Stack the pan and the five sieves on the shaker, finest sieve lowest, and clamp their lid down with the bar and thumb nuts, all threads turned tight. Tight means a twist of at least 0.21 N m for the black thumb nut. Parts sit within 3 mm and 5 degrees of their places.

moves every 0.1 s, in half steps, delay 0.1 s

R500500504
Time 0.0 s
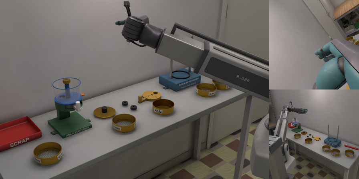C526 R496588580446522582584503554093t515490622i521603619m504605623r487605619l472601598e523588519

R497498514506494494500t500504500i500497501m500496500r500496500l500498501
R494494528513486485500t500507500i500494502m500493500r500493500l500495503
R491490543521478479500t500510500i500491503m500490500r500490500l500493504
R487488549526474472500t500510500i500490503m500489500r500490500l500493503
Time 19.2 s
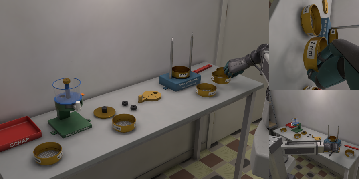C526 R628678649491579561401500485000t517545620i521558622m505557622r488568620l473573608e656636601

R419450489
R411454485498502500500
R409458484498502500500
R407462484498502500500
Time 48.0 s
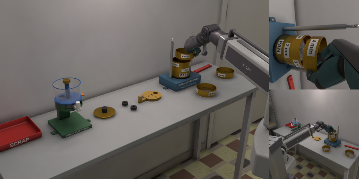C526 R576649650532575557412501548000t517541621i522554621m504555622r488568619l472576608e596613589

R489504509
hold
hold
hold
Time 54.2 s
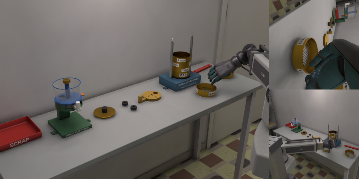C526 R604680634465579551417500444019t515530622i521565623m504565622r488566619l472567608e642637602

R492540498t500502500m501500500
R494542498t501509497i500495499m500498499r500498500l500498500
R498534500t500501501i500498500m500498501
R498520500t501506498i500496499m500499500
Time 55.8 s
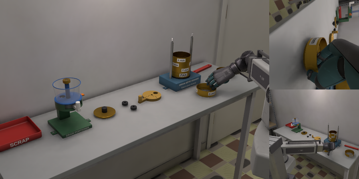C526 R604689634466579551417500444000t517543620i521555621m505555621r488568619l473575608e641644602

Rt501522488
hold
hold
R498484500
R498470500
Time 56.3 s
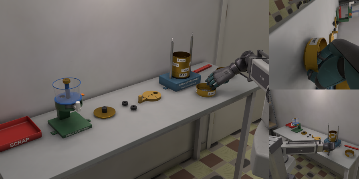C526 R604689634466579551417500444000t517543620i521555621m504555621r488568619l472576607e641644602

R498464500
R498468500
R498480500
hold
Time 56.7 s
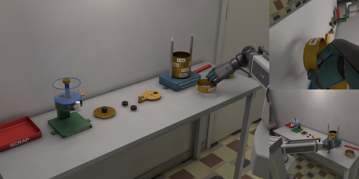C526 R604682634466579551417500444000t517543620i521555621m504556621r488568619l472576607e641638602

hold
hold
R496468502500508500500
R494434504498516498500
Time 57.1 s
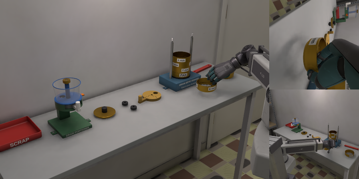C526 R604680634466579551416500445000t517543620i521555621m504556621r488568619l472576607e641638602

R490412507496526498500
R487404511494534498500
R483404511494536498500
R479410513494536498500
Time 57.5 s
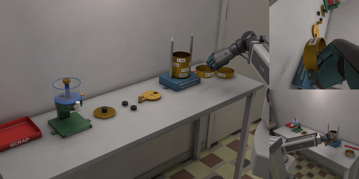C526 R602661636479582554407500464000t517543620i521555621m504556621r488568619l472576607e638623598

R475420516494538500500
R469430518494538500500
R465444516496538502500
R459460517500538502500
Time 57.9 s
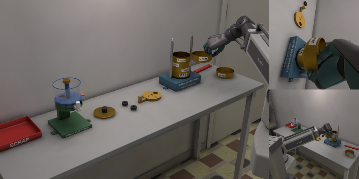C526 R597644639495585553400500491000t517543620i521555621m504556621r488568619l472576607e630607595

R455476515504538502500
R453486515506538502500
R451496515506538500500
R447504517508536500500
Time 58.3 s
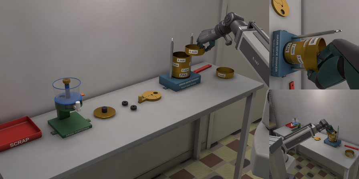C526 R589640643511584554402499521000t517543620i521555621m504556621r488568619l472576607e618603591

R443512522510536499500
R440516528508534498500
R444520533506526498500
R456522533506516500500
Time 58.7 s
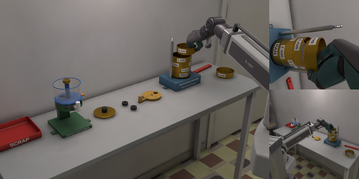C526 R577642648526581553411499546000t517543620i521555621m504556621r488568619l472576607e601605589

R475518520
hold
R498502500
hold
R498502502
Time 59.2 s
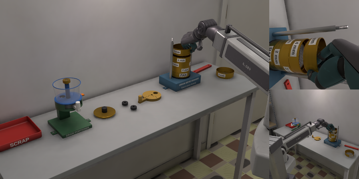C526 R573645652529580553413498550000t517543620i521555621m504556621r488568619l472576607e594608592

R500514502498500502500
R500524502
R498522502
R498514500
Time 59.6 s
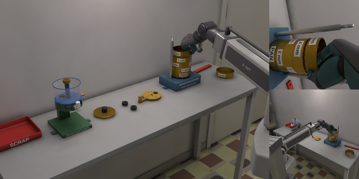C526 R573648652528580552413498550000t517543620i521555621m504556621r488568619l472576607e594610593

R498508500
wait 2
Rt499503499i500495498m500497499
Rt501500500i501500500m500499500
Rt500499500i500501500m500501500r500501500l500501500
hold
Rt500500499i500502500m500501499r500502500l500502500
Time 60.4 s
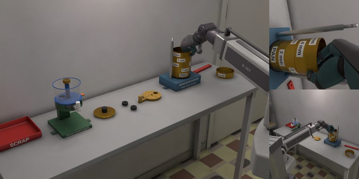C526 R573649652528580552413498550000t517541621i521556621m504557622r488569620l472577607e594612593

Rm500502499r500502500l500502500
Rt500497500i500505501m500504500r500504500l500504499
Ri500506501r500502500l500502500
hold
Rt500496501i500503501m500502501r500498500l500499500
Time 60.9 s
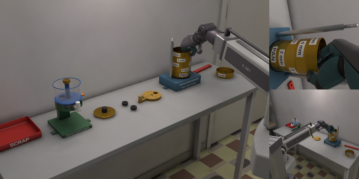C526 R573649652528580552413498550007t516539621i521560621m504560621r488572620l472580607e594612593

Rt499494501i500504501m500503501l500498500
Rt499494501m500503501r500497500l500497501
Rt499495501r500497500l500497501
Rr500497500l500497501
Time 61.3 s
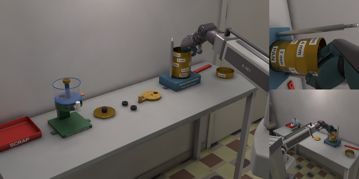C526 R573649652528580552413498550016t516533622i521565622m504563622r488570620l472578607e594612593

Rm500501500r500497500l501497500
R500484500i500499501l501497500
R500454500l500497500
R520448499r500499500l500497500
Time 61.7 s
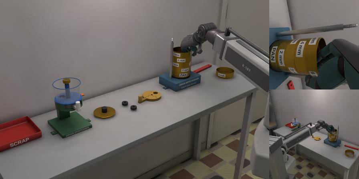C526 R573648652528580552413498550020t515531622i521566623m504565622r488566620l473574608e595611593

R560472498500498498500
R590504504502496498500l500497500
R597528514502496498500
R594540524502498498500l500497500
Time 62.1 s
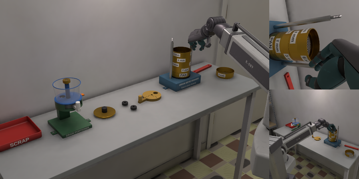C526 R584642652528580553412498548019t515531622i521565623m504565622r488566620l473571608e604606592

R588546537502498496500
R583552543
R581554545502498496500
R581554545
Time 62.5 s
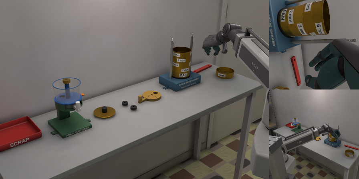C526 R604652659528579555411499546019t515531622i521565623m504565622r488566619l473568608e621614597

R579552545502500496500
R581552545502500496500
R583550545502498498500
R581550545502498498500
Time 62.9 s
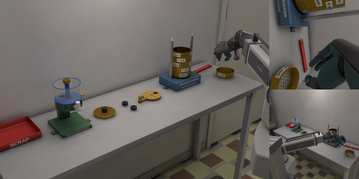C526 R623663669529577556411500545019t515531622i521565623m504565622r488566619l473568608e635624606

R579552543
R564552536502500498500
R539550522
R517538509500500498500
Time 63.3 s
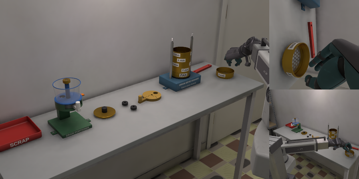C526 R640675678528576558410500544019t515531622i521565623m504565622r488565619l473568608e649633614

R504518504
hold
hold
hold
hold
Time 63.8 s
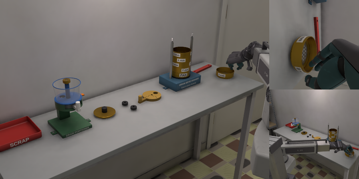C526 R643680679529576558410500544019t515531622i521565623m504565622r488565619l473568608e651638616

R498498500
hold
R498498498
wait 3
R496520502t500502500i500498500m500498501r500498500l500497500
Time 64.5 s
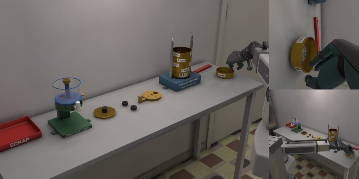C526 R642679679529576558410500544019t515531622i521565623m504565622r488565619l473568608e651637616

R494542502t500506498i500496499m501500500
R494548502t500502500i500498500m500499500l500499500
R496540500m500499500r500499500l500499500
R498522498500498500500
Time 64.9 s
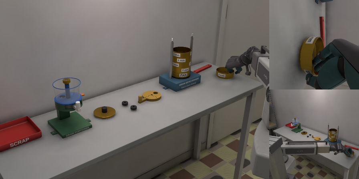C526 R642688679529576558410500544014t515534622i521562623m504564623r488564619l472565608e651643616

R498506500t500499500
hold
hold
Rt501507500i500494499m500495500r500505500l501505500
Rt503516496i500491498m500493499l501506500
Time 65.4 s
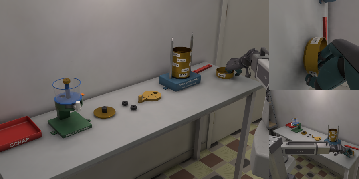C526 R642689679529576558410500544015t515533622i521562623m504563623r488563619l472565608e651646616

Rt502515496m500493498
Rt502512496m501492497l500503500
Rt502517493i499496499m501493497l500502500
Rt503521490m501492497l500502500
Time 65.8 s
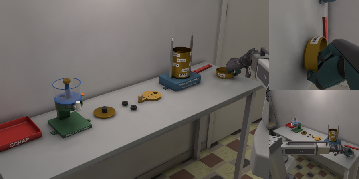C526 R642689679529576558410500544000t517542621i522557622m504556622r488568620l473571608e651646616

Rt503522489m500491496l500502500
Rt502522488i500496499m500491495
Rt502522487l500502500
Rt502523486m500491495
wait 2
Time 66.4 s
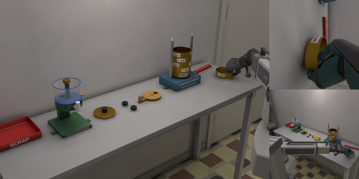C526 R642689679529576558410500544000t517544620i521557622m504556622r488568620l473574608e651645616

R498484500
R498470500
R498464500
R498468500
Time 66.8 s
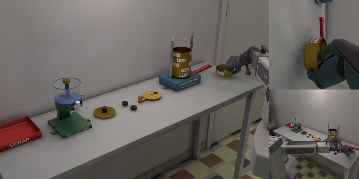C526 R642685679529576558410500544000t517545620i521557622m503556622r488568620l473574608e651643616

R498480500
hold
hold
hold
hold
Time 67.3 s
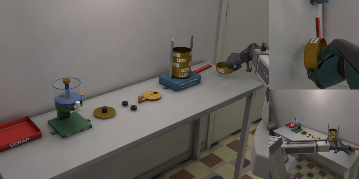C526 R642682679529576558410500544000t517545620i521558622m503556622r488568620l473574608e651639616

R487472491
R475446480
R460432468498500502500
R445428459496498502500
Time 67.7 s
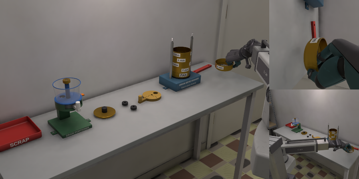C526 R638674676529576558410500544000t517545620i521558622m503556621r488568620l473574608e649635614

R439426454496498502500
R437428452496498502500
R439430452494498502500
R439430454494496502500
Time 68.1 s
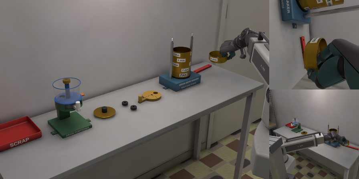C526 R625659666527579556409501542000t517545620i521558622m503556621r488568620l473574608e639621606

R437430454494496504500
R435434452494496504500
R435438450494496502500
R433442448494494502500
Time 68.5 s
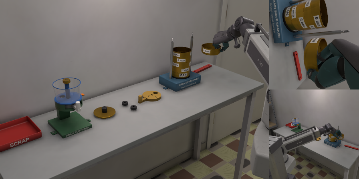C526 R612644655524582553408501540000t517545620i521558622m503556621r488568620l473574608e630608598

R427450446492494504500
R421460447
R411472459498502500500
R403486480502508500500
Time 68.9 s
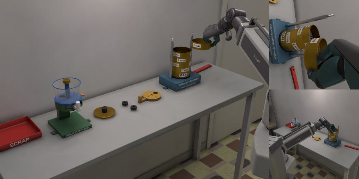C526 R595634644521584550407501538000t517545620i521558622m503556621r488568620l473574608e619598589

R403504512506514500500
R412518539510518497500
R435524546508514498500
R458522539504508500500
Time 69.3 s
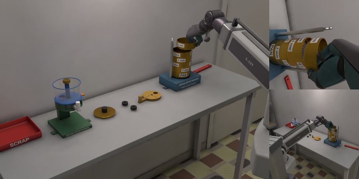C526 R576635647529581551412501548000t517545620i521558622m503556621r488568620l473574608e599599589

R481514523
hold
hold
hold
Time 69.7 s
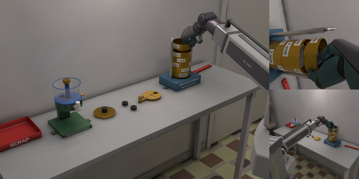C526 R573638651530581551413501550000t517545620i521558622m503556621r488568620l473574608e593601593

R498500502
hold
hold
R500500502
hold
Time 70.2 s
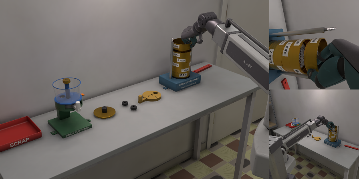C526 R573638652530581551413501550000t517545620i521558622m503556621r488568620l473574608e593601593

hold
hold
R498512500498500500500
R498522498496500500500
R498522500496500500500
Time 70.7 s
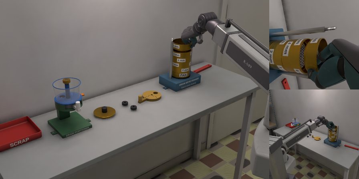C526 R573639652530581550413501550000t517545620i521558622m503556621r488568620l473574608e594602594

R498514500
R498508500
hold
hold
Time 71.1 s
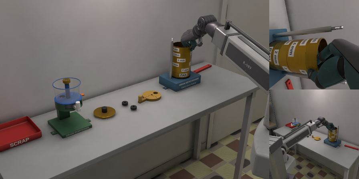C526 R573642651530582549413502550000t517545620i521558622m503556621r488568620l473574608e593604594

Rt499502499i500497499m500495498l500501500
Rt500501500i500499500m500501500l500499500
Rt500500499i500501500r500501500l500501500
Rt500501499
Rt500500499i500502500m500501500r500502500l500502500
Rm500501500r500502500l500502500
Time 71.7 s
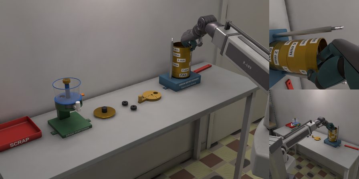C526 R573642651530582549413502550000t517543620i521559622m503557622r488569620l473575608e594604594

Rt500496500i500506501m500505500r500505500l500505499
Rt499489501i500508501m500507501r500505500l500506499
Rt499489502i500507501r500503500l500504499
Ri500502500m501503501r500500499l499501500
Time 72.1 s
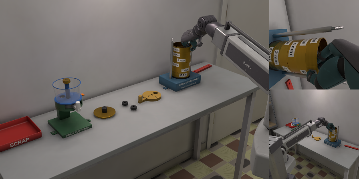C526 R573642651530582549413502550010t517538620i521564623m503562622r488573620l473580607e594604594

Rt499497501i500499500r500498500l499499500
Rr500498500l500498501
Ri500499500r500497500l500497501
Rr500497500l500497501
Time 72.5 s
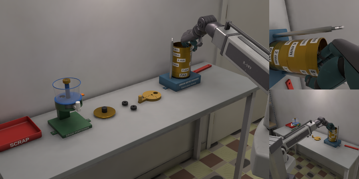C526 R573642651530582549413502550020t515531622i521566623m504565623r488573619l472580607e594604594

Rr500497500l500497501
Rr500497500l500497500
Rr500497500
Rr500497500l500498500
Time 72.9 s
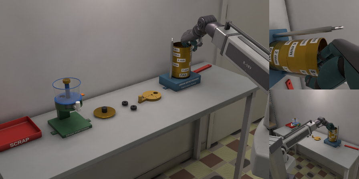C526 R573642651530582549413502550020t515530622i521565623m504565623r488569619l472576607e594604594

Rl500498500
R500500500l500497501
Rr500499500l500497500
Rl500497500
Rl500497500
